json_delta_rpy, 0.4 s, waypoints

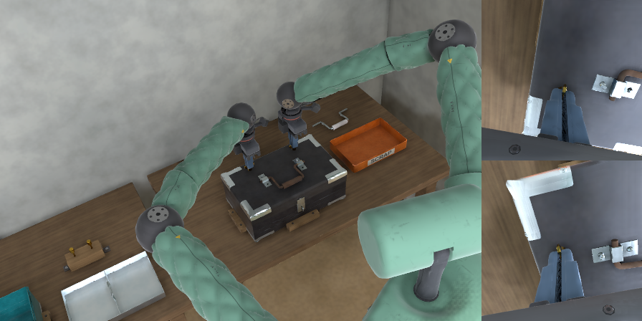R 813 -377 175, 0 0 -100, -97 22 0, 3. L 853 -207 175, 0 0 -100, -97 23 0, 3. Base. Camera -159 486 1413, 59 -39 -70, -64 -76 -12

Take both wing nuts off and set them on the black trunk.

{"right": {"position": {"x": 1.5, "y": -1.3, "z": -6.0}, "rotation": {"roll": 0.0, "pitch": -0.2, "yaw": -0.5}, "grip": 0.27}, "left": {"position": {"x": 0.0, "y": 0.0, "z": -6.0}, "rotation": {"roll": -0.1, "pitch": -0.4, "yaw": -0.7}, "grip": 0.27}, "base": {"forward": -0.1, "left": 0.0, "turn_left": 0.1}}
